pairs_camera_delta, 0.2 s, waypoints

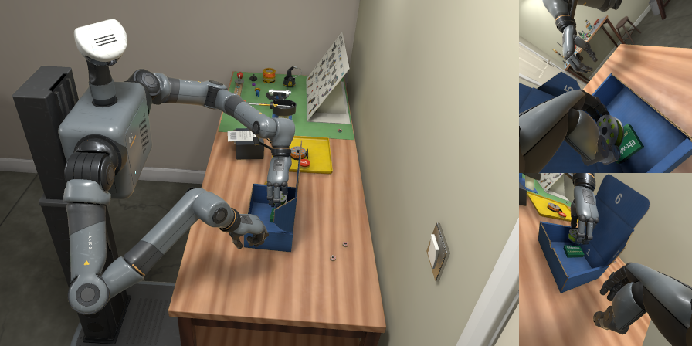R -34 198 1344, -2 74 67, 91 -25 32, 31, tips 17 23 124, 26 71 125, 6 70 125, -13 40 66. L 58 77 1540, 12 79 61, 19 -62 76, 52, tips 17 -12 124, 27 -80 125, 6 -80 125, -13 -42 57. Base. Camera 1893, 3 -80 -61

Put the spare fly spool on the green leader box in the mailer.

R: position x=+1 y=+0 z=+0 grip=+1 thumb thumb_x=+0 thumb_y=-1 thumb_z=+0 index index_x=+0 index_y=+0 index_z=+0 middle middle_x=+0 middle_y=+0 middle_z=+0 ring ring_x=+0 ring_y=+0 ring_z=-1 | L: position x=+13 y=+18 z=+14 rotation rx=+0.0 ry=+0.0 rz=+0.0 grip=-15 thumb thumb_x=+1 thumb_y=-14 thumb_z=-1 index index_x=-1 index_y=+7 index_z=+0 middle middle_x=+0 middle_y=+7 middle_z=-1 ring ring_x=+0 ring_y=+1 ring_z=+1 | base forward=+0 left=+0 turn_left=+0.0
